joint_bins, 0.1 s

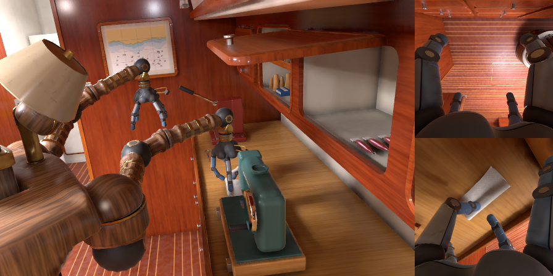R joints -51 96 85 70 86 97 28, 796 -16 943, 0 0 -100, -67 74 0, 28, tips 0 -24 177, 142 0 161, 0 23 177, -146 0 158. L joints 48 111 -81 59 104 -108 105, 780 468 1148, 0 0 -100, 0 -100 0, 195, tips 0 110 179, 110 0 179, 0 -110 179, -110 0 179. Torso joints 152. Camera -249 -853 1618, 70 63 -34, 65 -76 -8

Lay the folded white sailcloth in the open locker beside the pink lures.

128 126 129 128 129 126 129 24 128 119 133 131 128 126 128 139 134 124 128 124 128 128 128 128 128 128 128 255 128 128 128 128 128 128 128 128 128 128 128 128 128
